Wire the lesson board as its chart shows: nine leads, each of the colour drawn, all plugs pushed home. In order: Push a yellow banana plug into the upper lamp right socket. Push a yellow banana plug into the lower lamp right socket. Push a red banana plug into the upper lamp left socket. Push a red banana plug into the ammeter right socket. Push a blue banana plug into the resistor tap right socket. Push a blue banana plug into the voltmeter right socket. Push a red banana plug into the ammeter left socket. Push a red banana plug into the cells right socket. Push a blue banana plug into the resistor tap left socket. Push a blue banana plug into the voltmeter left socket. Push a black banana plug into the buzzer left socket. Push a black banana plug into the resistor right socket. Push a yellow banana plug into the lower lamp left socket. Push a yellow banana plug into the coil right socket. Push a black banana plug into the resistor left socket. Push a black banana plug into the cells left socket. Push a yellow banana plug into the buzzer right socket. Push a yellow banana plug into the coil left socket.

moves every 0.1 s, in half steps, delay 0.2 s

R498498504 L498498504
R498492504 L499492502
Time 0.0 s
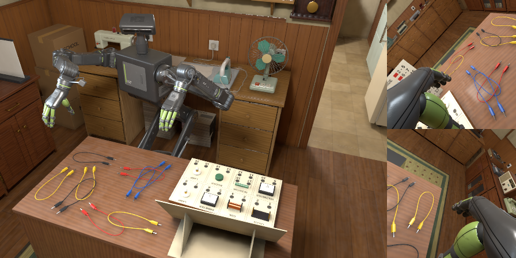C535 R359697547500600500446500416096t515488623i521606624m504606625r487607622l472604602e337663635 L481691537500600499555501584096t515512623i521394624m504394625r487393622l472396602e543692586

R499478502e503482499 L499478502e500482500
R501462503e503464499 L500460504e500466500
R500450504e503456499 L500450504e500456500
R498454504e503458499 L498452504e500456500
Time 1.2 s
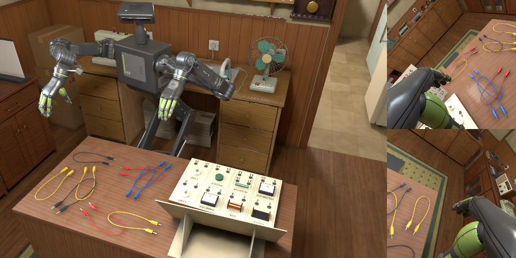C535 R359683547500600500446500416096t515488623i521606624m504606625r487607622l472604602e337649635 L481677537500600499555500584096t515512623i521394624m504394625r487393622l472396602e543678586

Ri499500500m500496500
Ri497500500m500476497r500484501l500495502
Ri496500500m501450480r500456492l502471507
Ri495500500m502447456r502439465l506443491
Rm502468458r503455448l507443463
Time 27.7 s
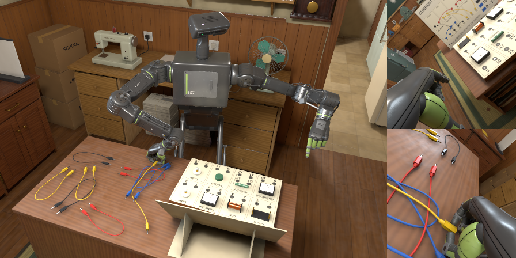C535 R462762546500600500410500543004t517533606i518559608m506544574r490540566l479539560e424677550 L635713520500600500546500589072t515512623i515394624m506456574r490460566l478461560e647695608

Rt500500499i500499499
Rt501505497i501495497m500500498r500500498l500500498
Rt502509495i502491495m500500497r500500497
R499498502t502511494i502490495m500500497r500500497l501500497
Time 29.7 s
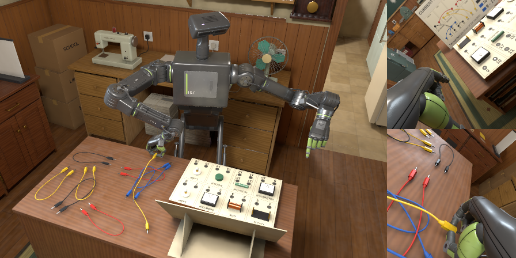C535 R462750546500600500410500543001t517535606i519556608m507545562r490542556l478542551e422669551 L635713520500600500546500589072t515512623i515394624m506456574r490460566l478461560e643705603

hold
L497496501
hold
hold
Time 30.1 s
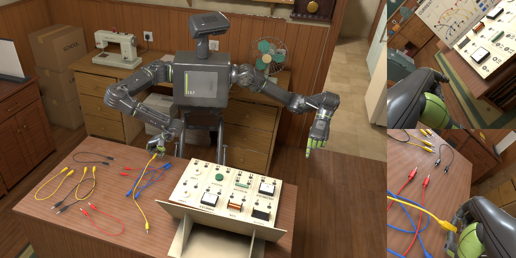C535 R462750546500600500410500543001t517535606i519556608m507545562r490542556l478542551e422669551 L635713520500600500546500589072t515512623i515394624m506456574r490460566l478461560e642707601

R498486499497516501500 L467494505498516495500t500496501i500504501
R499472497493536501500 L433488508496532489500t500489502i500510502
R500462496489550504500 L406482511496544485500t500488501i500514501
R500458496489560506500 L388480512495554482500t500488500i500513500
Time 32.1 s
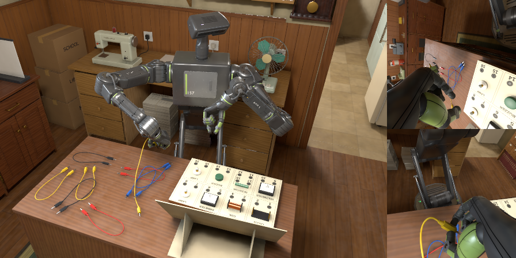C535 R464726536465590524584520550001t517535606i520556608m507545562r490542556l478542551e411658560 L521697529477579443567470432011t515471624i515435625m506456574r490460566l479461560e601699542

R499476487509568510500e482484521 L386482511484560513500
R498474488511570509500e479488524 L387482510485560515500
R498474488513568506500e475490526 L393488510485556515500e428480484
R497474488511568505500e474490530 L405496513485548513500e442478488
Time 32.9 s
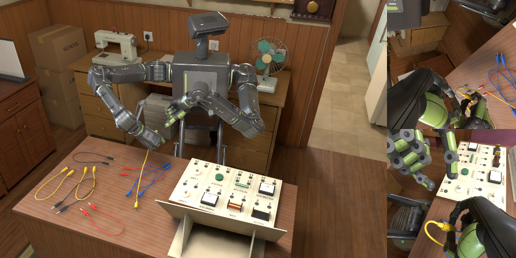C535 R464715531503579561585530457000t517535606i522556607m507545562r489543556l478542551e400656572 L477695535431562462514460409012t515473624i515435625m506456574r490460566l479461560e570696535

R500480496511550500500
R499484497506538501500t504511495i499489493
R500490500504520500500
R502496501
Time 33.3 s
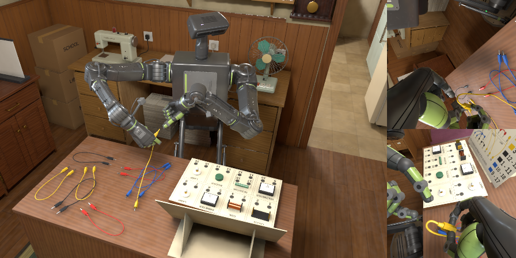C535 R464711529527574561563534430000t517535606i521556607m507545562r489543556l478542551e395655579 L477696535431562462514460409012t515473624i515435625m506456574r490460566l479461560e570697535

R502500501500500500500
hold
hold
hold
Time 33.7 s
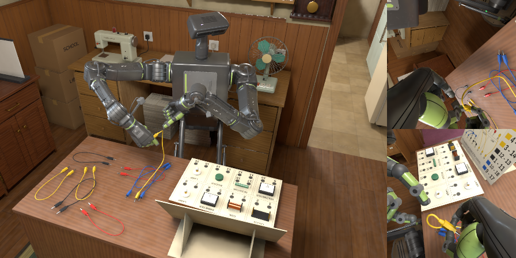C535 R464711529529574561561534429001t519535606i519556607m507545562r489543556l478542551e395655580 L477696535431562462514460409012t515473624i515435625m506456574r490460566l479461560e570697535

R505496504 L503498503
R505496504 L506498502
hold
hold
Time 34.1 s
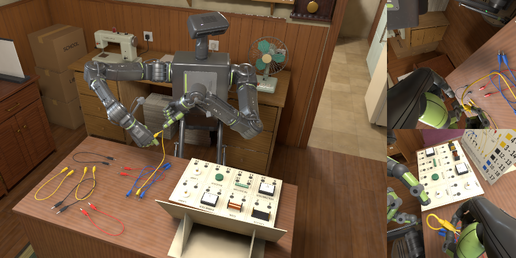C535 R464710529529574561561534429001t519535606i519556607m507545562r489543556l478542551e395655580 L477696535431562462514460409012t515473624i515435625m506456574r490460566l479461560e570697535

hold
hold
hold
hold
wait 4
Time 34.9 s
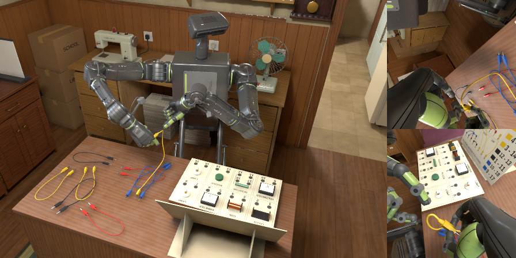C535 R464710529529574561561534429001t519535606i519556607m507545562r489543556l478542551e395655580 L477696535431562462514460409012t515473624i515435625m506456574r490460566l479461560e570697535

L493508491497510501500
L485518480496520500500
L473526477497516501500
L464530482498508499500
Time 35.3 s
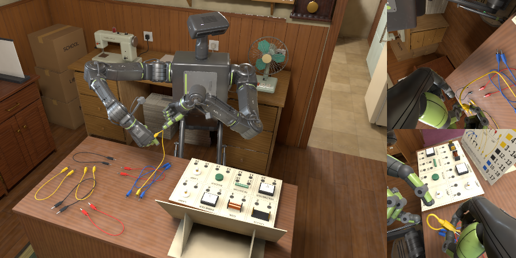C535 R464710529529574561561534429001t519535606i519556607m507545562r489543556l478542551e395655580 L475698533428561467507459409012t515473624i515435625m506456574r490460566l479461560e569697536

L471526487
L479518493
L490508498499500502500
hold
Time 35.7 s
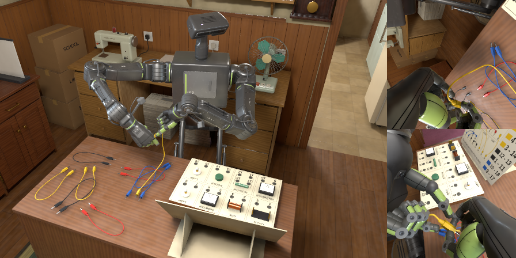C535 R464711529529574561561534429001t519535606i519556607m507545562r489543556l478542551e395655580 L468704530427561469503458409012t515473624i515435625m506456574r490460566l479461560e564698536

hold
Lt500495500i500505500
hold
Rt501512494i502490494 Li501505500
Lt500496500i501505500
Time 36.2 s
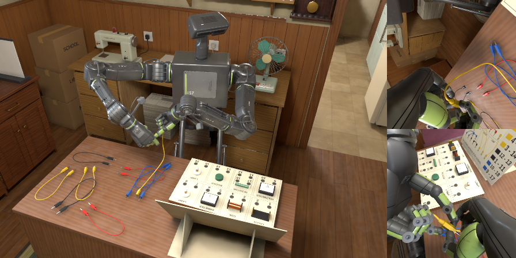C535 R464710529529574561561534429001t519535606i519556607m507545562r489543556l478542551e395655580 L468704530427561469504458409009t515470624i515437626m506456574r490460566l479461560e563699536

Li501505500
R503498503i496490493 Lt500497500i500500499
Lt500499500i500504499
Lt501491497i502512496m500500498r500500498l500500498
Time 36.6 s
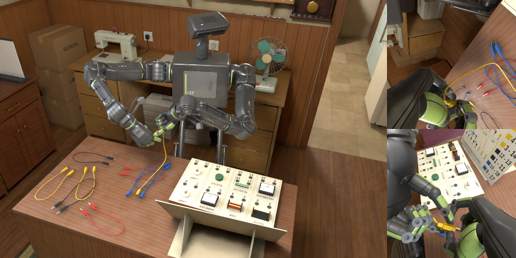C535 R464710529529574561561534429000t518535606i526555607m507545562r489543556l478542551e395655580 L467704530427561469504458409003t515466624i516441626m506456574r490460566l479461560e563699536

Ri502491496 Lt502485495i503518494m500500497r500500497
Lt502484494i503518493m500500497r500500497l501500497
Lm500500497r500500497
Lm500500497r500500497l501499497
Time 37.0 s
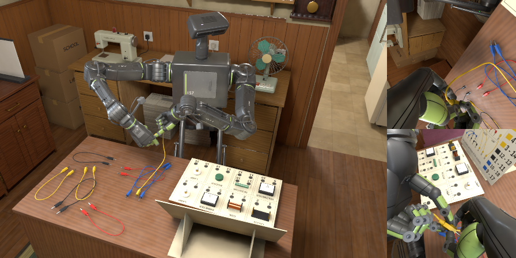C535 R464710529529574561561534429001t518535606i519556607m507545562r489543556l478542551e395655580 L468704530427561469504458409000t515465624i516443625m506456572r490460564l478461558e563699536

Lt502484494i503518493m500500497r500500497
Lm500500497r500500497l500500498
Li503519492m500500497r500499497l500500498
Lt501483494m500500497l500500498
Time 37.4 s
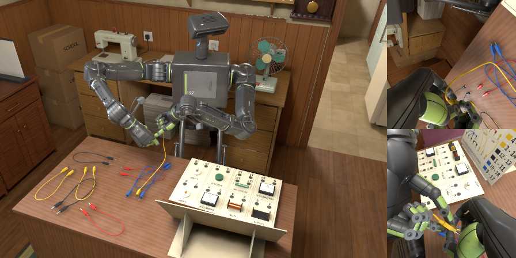C535 R464710529529574561561534429001t518535606i519556607m507545562r489543556l478542551e395655580 L468704530427561469504458409000t515464624i516443625m507456567r490460559l479460554e563699536

Lt502482494i504520492m500500497r500499498l500499498
Lt502482493m500500497r500499498
Lt502481493i502521491m500499498l500499499
Lt503481492i497518491
Lt503489496i497508496m500500501r499500501l500500501
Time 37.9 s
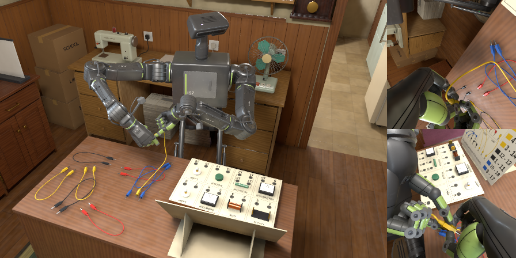C535 R464711530529574561562535429001t518535607i519556607m507545562r489543556l478542551e395655580 L468704529427561469504458409000t514460622i523452623m507456564r490459557l478459552e563699536

R503496499 Lt504501500i498495501m500501506r500501505
Lt506511502i498481504m500501509r500501505l500501504
Lt506512502i497478504m500500505r500501508l501502507
Li497477505m500500505
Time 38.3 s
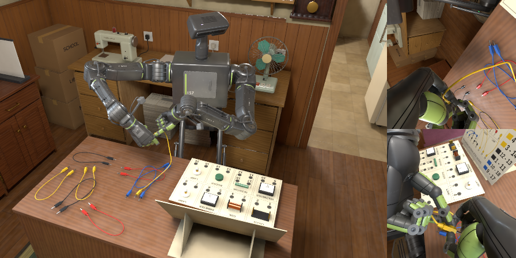C535 R464710530529574561562534429001t517534607i519555607m507545562r489543556l478542551e395655580 L468704529427561469504458409000t510461622i518454621m507456567r490460559l478459553e564699536

Li496478504m500500502r500499503
Rt506513493i501491494 Li496479503m500500502r500499501
Li496480502m499500502
L498496510495508502500i496480502
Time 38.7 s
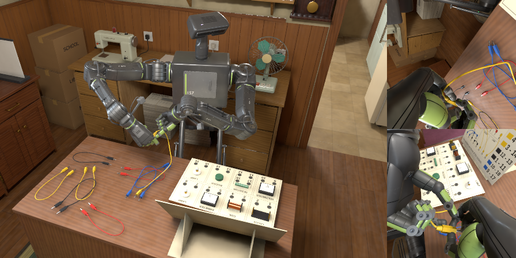C535 R464711530529574561562535429001t515534607i519555608m507545562r489543556l478542551e395655581 L468704529428561468504458409008t515472624i517441623m507456573r490460566l479461559e564698536

L502500505487514501500i499498500
L504500502487512501500i501509500
L504498502i501511500
Li501508500
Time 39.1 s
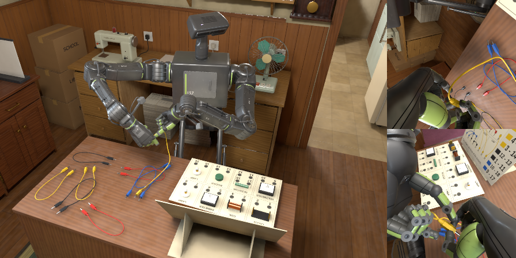C535 R464710530529574561561534429001t520535606i519556607m507545562r489543556l478542551e395655580 L468704530425559470498452412017t515472624i514424626m506457575r490459566l479461559e564698536

Lt500498500i501505499
Lt500497500i501507500
Lt499497500
Lt500497500i500505500
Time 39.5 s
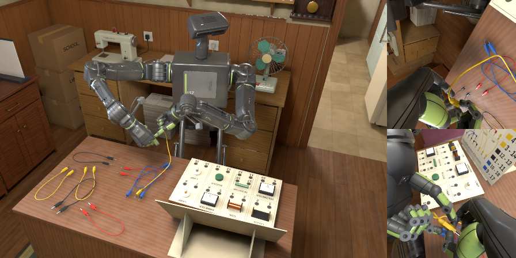C535 R464710530529574561561534429001t520535606i519556607m507545562r489543556l478542551e395655580 L468704530425558470497451413011t515471624i515434625m506457575r490459566l479461559e564698536

Lt500497500i500506500
Lt500496500i500506500
Rt500512494 Lt500496500i500501499m500500499
Lt500496500
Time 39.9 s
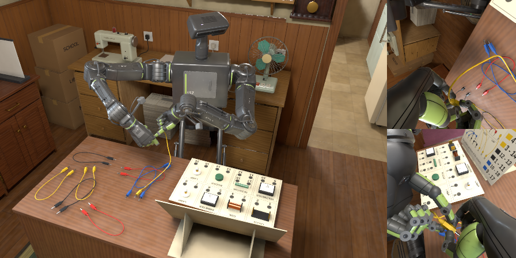C535 R464710529529574561561534429001t520535606i519556607m507545562r489543556l478542551e395655580 L468704530425558470497451413004t515468624i516441626m506456575r490459566l479461559e564698536

Lt501494498i502510497r500500499
Lt501487495i503519494m501500497r500500497l500500498
Lt502480492i505527490l501500497
Li504524490m500500497r500500497
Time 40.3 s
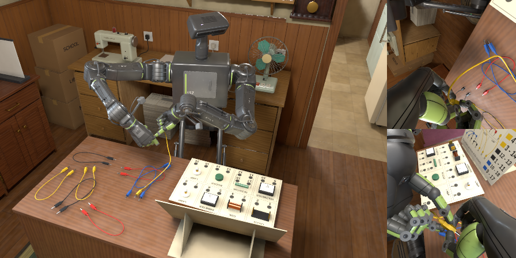C535 R464710529529574561561534429001t519535606i519556607m507545562r489543556l478542551e395655580 L468704530425558470497451413001t515465624i516442626m506456574r490459566l479461559e564698536

Lt502479492m500500497r500500497l501499497
L502498501m500500497r500500497
Lm500500497r500500497l500500498
Lm500500497r500500497l500500498
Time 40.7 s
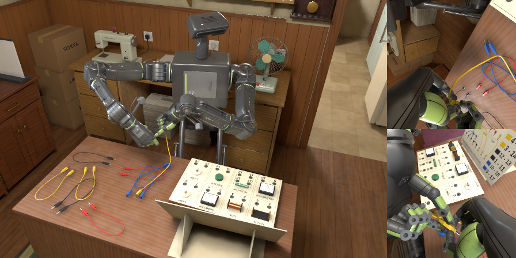C535 R464710529529574561561534429001t519535606i519556607m507545562r489543556l478542551e395655580 L468704530425558470497451413000t515465624i517444626m506456570r490459561l479460555e564698536

hold
Lm500500497r500499498l500499498
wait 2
Rt500507496i501494497 Lt503479492m500499498r499499499l500499499
Rt500501500i500499500
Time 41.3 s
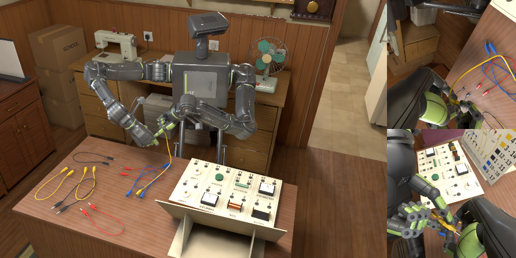C535 R464710529529574561561534429001t519535606i519556607m507545562r489543556l478542551e395655580 L468704530425558470497451413000t515465624i518444626m506456564r490459557l479459552e564698536

Rt500498500i500501500
Rt500496500i500503500 Lr500499499
Rt500493500i499508500m500499502r500499501l500499501
Rt499494500i499509500m500499506r501497503l501497503
Rt499498500r500498506l501498505
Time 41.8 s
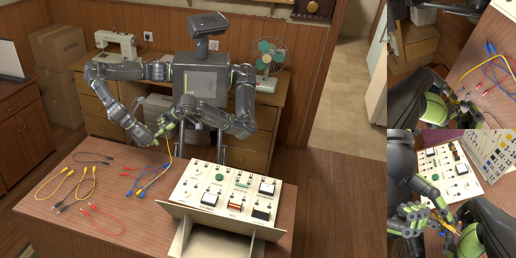C535 R464710529529574561561535429006t519531606i518559607m507545562r489543556l478542551e395655580 L468704530425558470497451413000t515465624i518444626m506455563r490458556l478459551e564698536

Rt499500500i500502501m500500506r500499505l501499503
Rt499501500m500500506l500501504 Lt506479492
Rr500500502l500500503
R493500495i500499500m500500503r500500502
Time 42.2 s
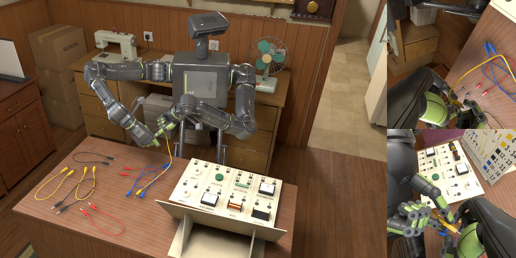C535 R464710530529574561561535429013t518528607i518567608m507544570r490540562l479540555e395655580 L468704530425558470497451413000t514465624i518444626m506455563r490457556l478459551e564698536

R475506483499500502500r500500502l500500502
R461518465494496504500r500500502 L507494503
R459538445479488508500r500500502l501500501e514510473 L524486506503494497500
R464556432466478513500e520512465 L536484503506484492500
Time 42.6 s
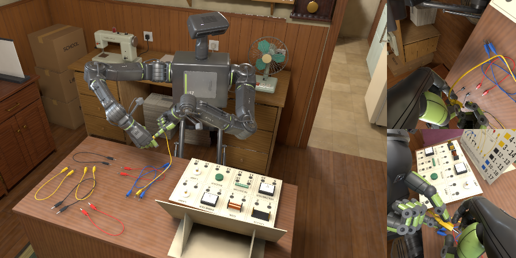C535 R460712527528575560561534429012t518528607i518566608m507544574r490540564l478540559e395656579 L468704530425558470497451413000t515465624i518444626m506455563r490457556l478459551e564698536

R472566424456472516500e520522463 L534498491509470484500
R473572421448468514500l500499500e516534468 L528514480514456478500
R470570417444466513500e514540473 L525520472519446476500
R470570419443468510500e511546479 L527522468522442475500
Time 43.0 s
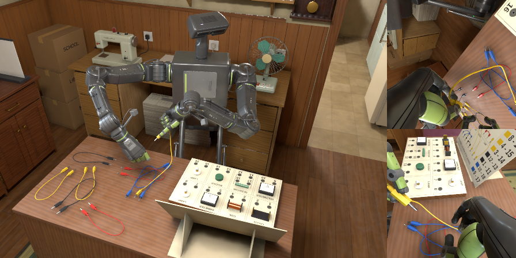C535 R452726510512590542571522433012t518528606i518566608m507544574r490540566l479540559e399661571 L475704528436566461509456411000t515465624i518444626m506455563r490457556l478459551e567695535

R475578432451472507500e510558482 L530524465526440476500t506479491
R482578451463480504500e511562485 L530522465528440481500
R491568474478488501500e510550487 L531522463529442484500
R499548493 L532524462530442487500
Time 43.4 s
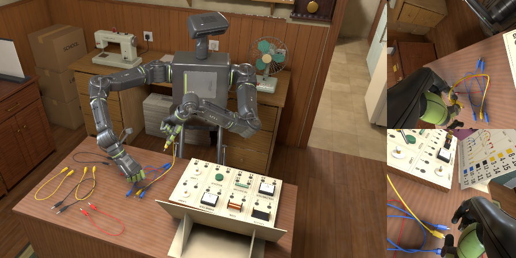C535 R445743492501600507584504446012t518528606i518566608m507544574r490540566l479539559e402672567 L482710520469583454541468415000t516465624i518444626m506455563r490457556l478459551e568694535

R502520501 L532522462532442492500
L534524462533440495500
L534524462533440499500
L534524462532442501500
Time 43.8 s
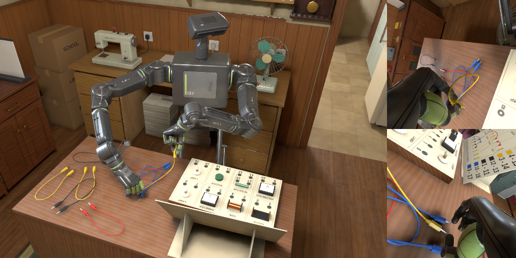C535 R444752489500600501586500449012t518528606i518566608m507544574r490540566l479539559e403676566 L489716512495595468574482435000t517465624i518444626m506455563r490457556l478459551e570696535

L531524463529448504500
L529520469524454506500
L523514477519464506500
L517508486514478504500
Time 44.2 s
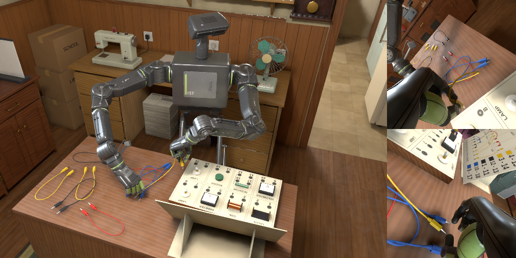C535 R444752489500600501586500449012t518528606i518566608m507544574r490540566l479539559e403676567 L496722504502600492595496469000t517465624i518444626m506455563r490457556l478459551e575700537

L509504495506490502500
hold
L501498503498500499500
hold
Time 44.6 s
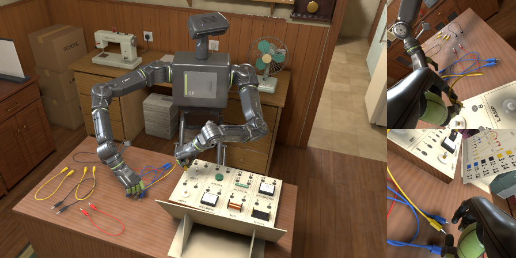C535 R444752490500600501586500449012t518528606i518566608m507544574r490540566l479539559e403676567 L499724501500600500598500483000t517465624i518444626m506455563r490457556l478459551e577702537

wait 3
R502496501
hold
hold
R492506483499504502500
R480516465499510502500
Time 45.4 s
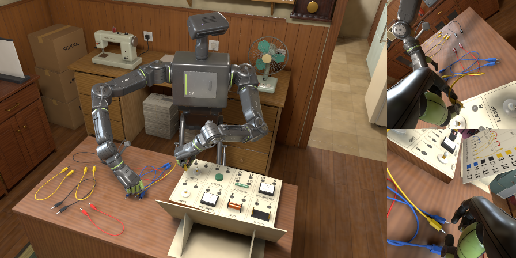C535 R444752489500600501586500449012t518528606i518566608m507544574r490540566l479539559e403676567 L499724501500600500598500483000t517465624i518444626m506455563r490457556l478459551e577702537

R473526456500512500500
R472528455497510501500
R481530472497506501500
R496530494
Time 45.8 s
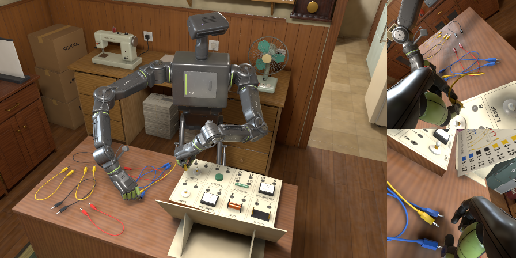C535 R439756481500600501582500443012t518528606i518566608m507544574r490540566l479539559e409682561 L499724501500600500598500483000t517465624i518444626m506455563r490457556l478459551e577702537

R511518516499502502500
R522502529e484486513
R526496535e480480515
R528498536e481482518
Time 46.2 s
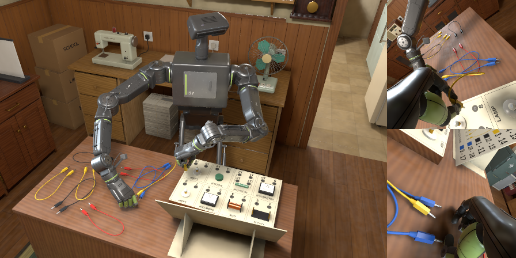C535 R439762481500600500581500441012t518528606i518566608m507544574r490540566l479539559e408684562 L499724501500600500598500483000t517465624i518444626m506455563r490457556l478459551e577701537

R528498536
R528496536
R526496535
R526498535 Lt504480492
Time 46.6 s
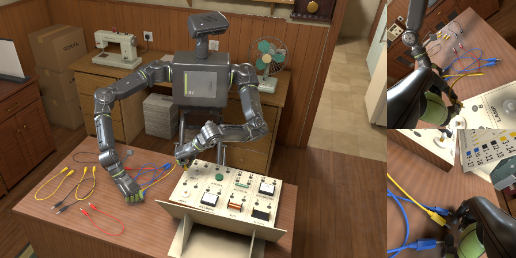C535 R445762488499600500581500441012t517528606i518566608m507544574r490540566l479539559e404680566 L499724501500600500598500483000t517465624i518444626m506455563r490457556l478459551e577701538

R526498535
R523494532
R508468508
R493444482e502474496
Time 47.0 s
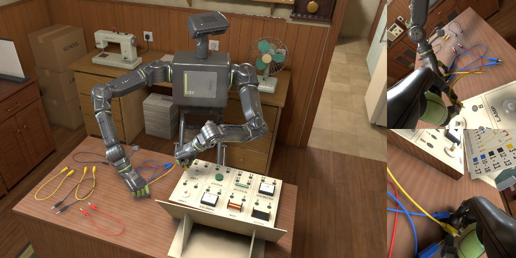C535 R450762496499600500581500441012t517528606i518566608m507544574r490540566l479539559e401677568 L499724501500600500598500483000t518465624i518444626m506455563r490457556l478459551e577701537

R482438466
R480446465
R487468479
hold
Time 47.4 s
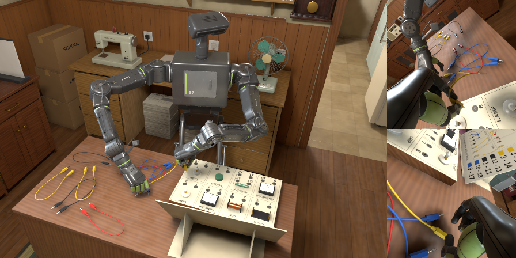C535 R448751491499600500581500441012t518528606i518566608m507544574r490540566l479539559e402672568 L499724501500600500598500483000t518465624i518444626m506455563r490457556l478459551e577701538

hold
hold
R508526517500498500500
R513552530500496500500
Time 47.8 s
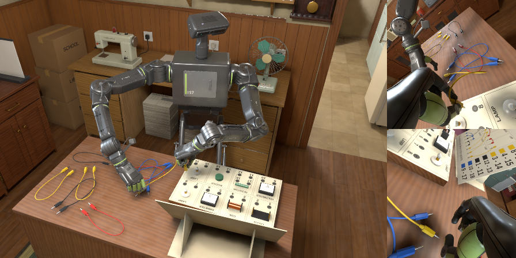C535 R447749490499600500581500441012t518528606i518566608m507544574r490540566l479539559e402672567 L499724501500600500598500483000t518465624i518444626m506455563r490457556l478459551e577701538

R509558526498496499500
R505546513t500505500i500495500e503526497
R504530506e508514491
R503512503i501495500e505512493
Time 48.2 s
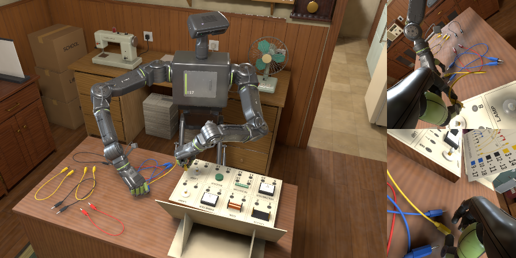C535 R448760494500600499582500443010t518529607i518565608m507544574r490540566l479539559e402678568 L499724501500600500598500483000t518465624i518444626m506455563r490457556l478459551e577702537

R501502503500500500500t500502500i501495500e504504495
Ri500495500e504502495
Rt500499499i500499499
Rt501504497i501496497m500500498r500501498l500501499
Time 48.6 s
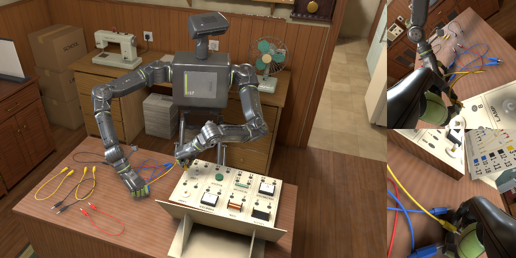C535 R448762494500600499582499443004t517533607i518559608m507544574r490540566l479539559e402678567 L499723501500600500598500483000t518465624i518444626m506455563r490457556l478459551e577701537

Rt501509495i501492495m500500497r500500497l501500497
Rt501510495i501491496m500500497r500500497l501501497
Rt501510495i502490496m500500497r500500497
R501494503t501511495m500500497r500500497l501500498
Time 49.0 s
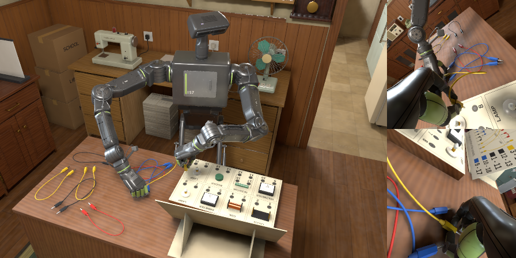C535 R448762494500600500582499443001t518534605i519557606m507544571r490540563l479539557e402678567 L499724501500600500598500483000t518465624i518444626m506455563r490457556l478459551e577701538

R501476503i502490496m500500497r500500497l500500498 Lt504480493i503524489
R502456501t501511495m500500497r500500497l500500498
R502440501
R504436502t501512494i501489495m500500497r500501497l500501498 Li504522490
